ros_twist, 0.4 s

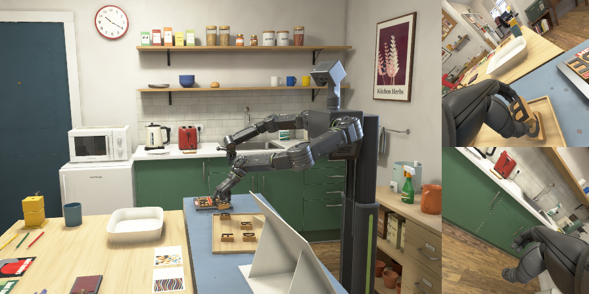R 455 -682 93, -4 -13 -99, -25 -96 14, 38, tips 13 14 104, 20 64 105, 5 64 105, -9 34 55, -18 33 50. L 632 120 82, 1 -4 -100, -97 -26 0, 45, tips 12 -11 104, 20 -68 105, 5 -68 105, -8 -34 49, -18 -34 44. Base. Camera 877 1715 610, -15 -98 -16, -99 15 -1

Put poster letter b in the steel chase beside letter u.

right_twist: {linear: {x: 0.000, y: 0.000, z: 0.000}, angular: {x: 0.00, y: 0.00, z: 0.00}}
right_gripper: {position: 0.038}
right_thumb: {thumb_x: 0.000, thumb_y: 0.000, thumb_z: 0.000}
right_index: {index_x: 0.000, index_y: 0.000, index_z: 0.000}
right_middle: {middle_x: 0.000, middle_y: 0.000, middle_z: 0.000}
right_ring: {ring_x: 0.000, ring_y: 0.000, ring_z: 0.000}
right_little: {little_x: 0.000, little_y: 0.000, little_z: 0.000}
left_twist: {linear: {x: -0.018, y: -0.248, z: -0.037}, angular: {x: -0.08, y: -0.01, z: -0.47}}
left_gripper: {position: 0.030}
left_thumb: {thumb_x: 0.000, thumb_y: 0.000, thumb_z: 0.000}
left_index: {index_x: 0.000, index_y: 0.000, index_z: 0.000}
left_middle: {middle_x: 0.000, middle_y: 0.000, middle_z: 0.000}
left_ring: {ring_x: 0.000, ring_y: -0.002, ring_z: -0.004}
left_little: {little_x: -0.001, little_y: -0.002, little_z: -0.001}
cmd_vel: {linear: {x: 0.000, y: 0.000}, angular: {z: 0.000}}
